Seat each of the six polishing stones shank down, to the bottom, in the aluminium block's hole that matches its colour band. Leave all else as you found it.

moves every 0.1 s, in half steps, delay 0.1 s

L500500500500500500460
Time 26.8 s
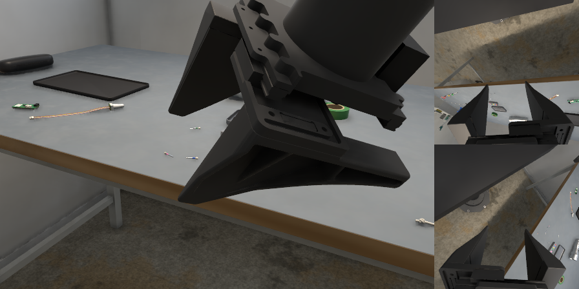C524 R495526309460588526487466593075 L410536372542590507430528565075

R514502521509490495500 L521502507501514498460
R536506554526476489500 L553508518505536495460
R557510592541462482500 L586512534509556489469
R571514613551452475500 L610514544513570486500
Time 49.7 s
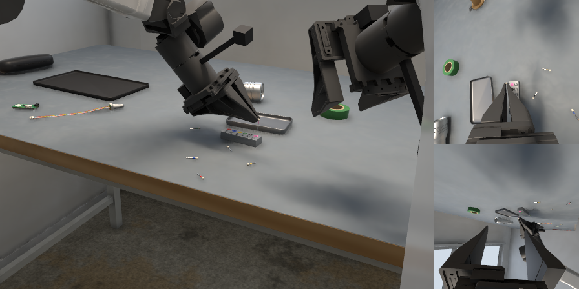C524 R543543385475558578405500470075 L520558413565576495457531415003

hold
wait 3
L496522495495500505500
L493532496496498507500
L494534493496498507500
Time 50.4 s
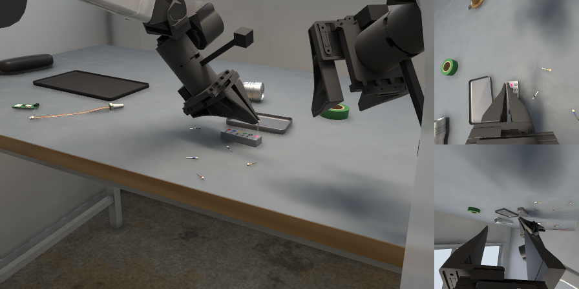C524 R543543385475558578405500470075 L519559413564577495457530415003

L494532493
L495528495495500505500
hold
hold
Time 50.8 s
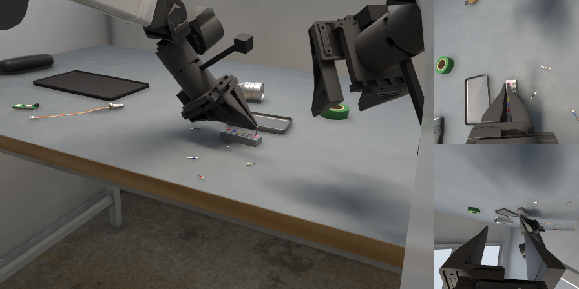C524 R543543385475558578405500470075 L519561413562578494457528414003

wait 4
L499518498501502502500
L500518500502504501500
L500522500504504501500
L501526498504506501500
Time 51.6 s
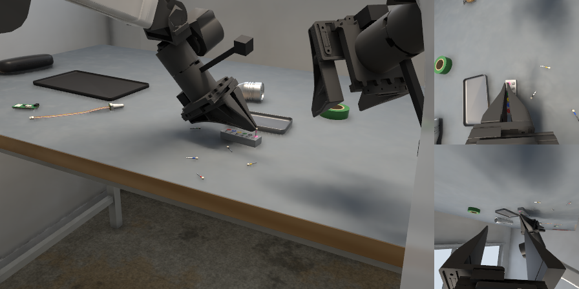C524 R543543385475558578405500470075 L519562413562578494456529415003

L496532499505506503500
L499532496505506503500
L498530499
hold
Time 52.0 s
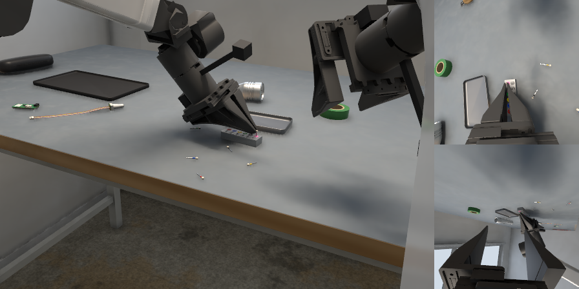C524 R543543385475558578405500470075 L519563413563578495453532418003

hold
hold
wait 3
L498512499501500502519
L502498499500500500500
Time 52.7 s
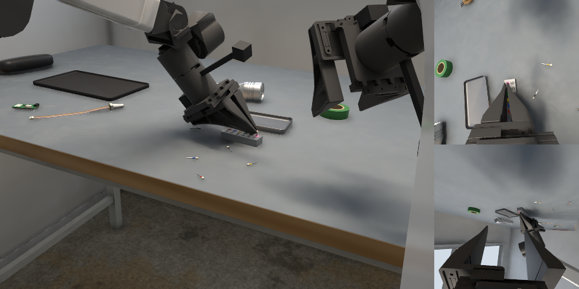C524 R543543385475558578405500470075 L519563413563577495454533418007

L499502496
L497504497499500502500
hold
hold
hold
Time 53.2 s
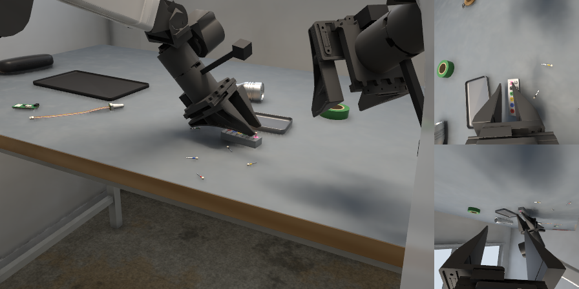C524 R543543385475558578405500470075 L519562413564577495454533418022

hold
L493472496515506508500
L487446491531512516500
L481442491551518527500
L481454491564524534500
